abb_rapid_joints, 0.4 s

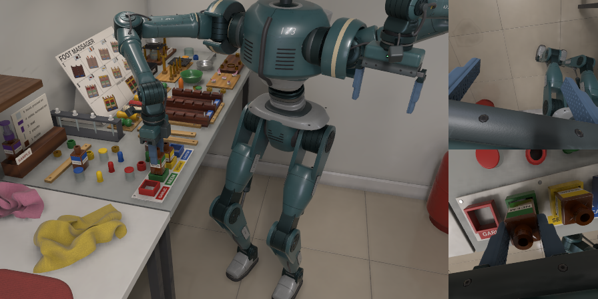R joints 96 39 -114 101 -89 69 -50, 456 -176 85, 0 -1 -100, -94 -35 0, 38. L joints 16 119 5 114 125 -98 24, 305 396 373, 0 0 -100, 0 -100 0, 110. Torso joints 405. Base. Camera 1174 567 753, -70 -48 -53, -57 82 1
T_ROB_R: MoveAbsJ [96.1,39.1,-114.1,101.1,-89.4,69.5,-49.5], vmax, fine, tool0;
T_ROB_R: g_MoveTo 37.5;
T_ROB_L: MoveAbsJ [16.3,118.6,5.0,114.3,124.7,-97.6,23.8], vmax, fine, tool0;
T_ROB_L: g_MoveTo 110.0;
Set_torso [405.3];
Set_base [0.0,0.0,0.0];

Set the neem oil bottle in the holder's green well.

T_ROB_R: MoveAbsJ [93.3,38.3,-115.0,99.6,-91.5,67.2,-49.3], vmax, fine, tool0;
T_ROB_R: g_MoveTo 27.6;
T_ROB_L: MoveAbsJ [16.2,118.6,5.0,114.3,124.6,-97.5,23.8], vmax, fine, tool0;
Set_base [-0.1,0.0,0.0];
